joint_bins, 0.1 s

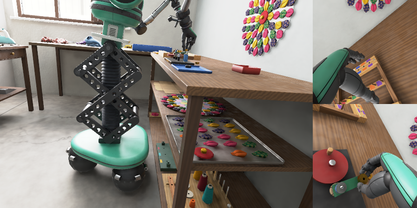R joints 112 24 -114 115 59 -45 63, 434 71 891, 0 0 -100, 72 69 0, 19, tips 16 28 124, 24 61 125, 6 63 125, -10 40 58, -21 40 52. L joints 30 59 13 117 61 -99 16, 468 392 1051, 0 0 -100, -100 0 0, 96, tips 15 12 123, 21 -106 124, 4 -106 125, -13 -107 122, -28 -104 102. Torso joints 231. Base. Camera 119 -1169 916, 12 94 -31, 99 -10 9

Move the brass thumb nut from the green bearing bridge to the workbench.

128 128 128 128 128 128 128 11 128 128 128 128 128 128 128 128 128 127 129 127 128 128 128 128 128 128 128 128 128 128 255 128 128 128 128 128 128 128 128 128 128 128 128 128 128 128 128 128 128 128
